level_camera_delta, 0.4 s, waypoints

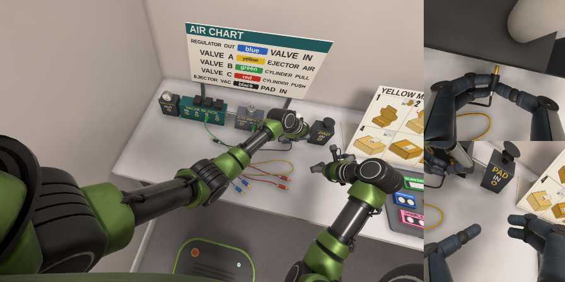R 442 670 336, 33 70 63, 89 -46 5, 40, tips 0 -29 129, 12 28 130, -12 28 130. L 351 739 475, 20 95 22, 98 -18 -11, 5, tips 0 9 126, 12 -13 132, -12 -13 130. Base. Camera 781, 0 84 54, 100 0 0

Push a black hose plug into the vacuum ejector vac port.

R500500500500500500499t500500500i500500500m500500500 L502502506500500500495t500488492i500514491m500512493 B500500500
